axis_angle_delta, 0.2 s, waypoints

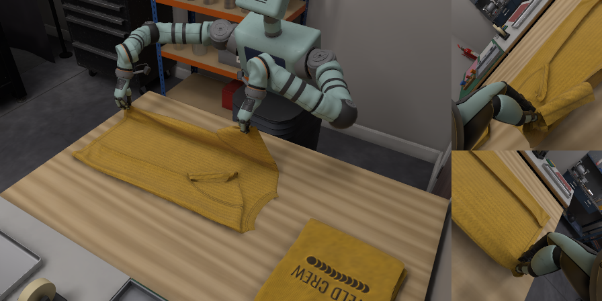R 599 -332 66, -22 -3 -97, 97 11 -23, 0, tips 13 30 106, 17 42 105, 6 43 106. L 542 175 156, -22 -2 -98, -97 -10 22, 0, tips 13 -31 105, 18 -42 105, 6 -41 105. Base. Camera 1394 729 923, -61 -46 -65, -60 80 1

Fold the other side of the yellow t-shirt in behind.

right position: 0.0 0.0 0.0; rotation: 0.43 0.90 -0.01 0.1; thumb: 0.4 3.5 -1.8; index: -0.2 -2.1 -1.1; middle: -0.2 -1.2 -0.7
left position: 0.0 0.0 -0.1; rotation: -0.42 0.91 -0.02 0.1; thumb: 0.4 -3.4 -1.8; index: -0.2 2.0 -1.1; middle: -0.1 0.9 -0.6
base: 0.0 0.0 0.0
